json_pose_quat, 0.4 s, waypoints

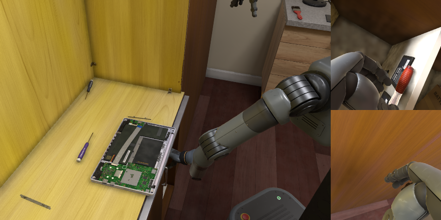R 533 33 1159, 0 0 -100, 100 0 0, 96, tips 17 -13 122, 29 106 124, 6 107 125, -18 107 121. L 493 402 457, 23 45 -87, -90 -25 -36, 34, tips 17 -21 124, 26 -72 125, 6 -72 125, -15 -72 121. Camera -317 909 1582, 66 -41 -63, -50 -87 4
{"right": {"position": [0.533, 0.033, 1.159], "rotation": [0.000, -0.707, -0.707, 0.000], "gripper": 0.096, "thumb": [0.017, -0.013, 0.122], "index": [0.029, 0.106, 0.124], "middle": [0.006, 0.107, 0.125], "ring": [-0.018, 0.107, 0.121]}, "left": {"position": [0.493, 0.402, 0.457], "rotation": [0.257, -0.790, 0.556, 0.037], "gripper": 0.034, "thumb": [0.017, -0.021, 0.124], "index": [0.026, -0.072, 0.125], "middle": [0.006, -0.072, 0.125], "ring": [-0.015, -0.072, 0.121]}}

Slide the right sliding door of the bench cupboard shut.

{"right": {"position": [0.533, 0.032, 1.159]}, "left": {"position": [0.432, 0.404, 0.481], "rotation": [0.389, -0.649, 0.645, 0.104]}}
